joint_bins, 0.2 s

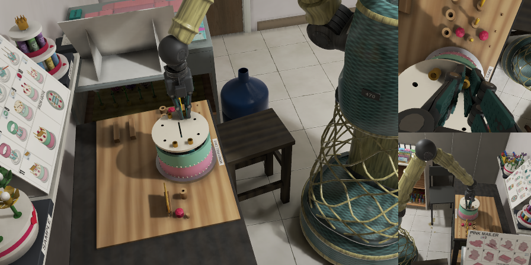R joints 162 14 -16 115 -13 -44 -60, 607 -441 171, 0 -1 -100, -76 65 0, 10. Torso joints 519. Camera 1337 366 1104, -50 -52 -69, -64 76 -11

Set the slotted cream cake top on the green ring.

126 129 128 129 127 132 128 1 128
